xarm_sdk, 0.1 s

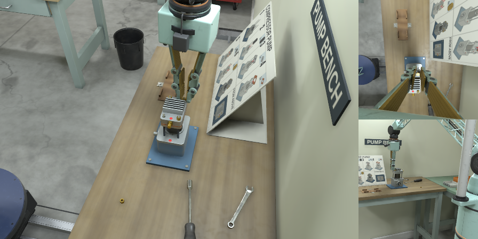R 933 216 187, 0 0 -100, 99 -14 0, 15. Base. Camera 1027 -374 725, -12 67 -74, 98 20 2
arm.set_servo_cartesian([932.7, 216.0, 187.2, -179.9, -0.1, 81.7])
arm.set_gripper_position(70)
base.move(0.0, 0.0, 0.0)

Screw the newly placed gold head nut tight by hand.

arm.set_servo_cartesian([929.7, 216.2, 187.2, -179.9, -0.1, 100.7])
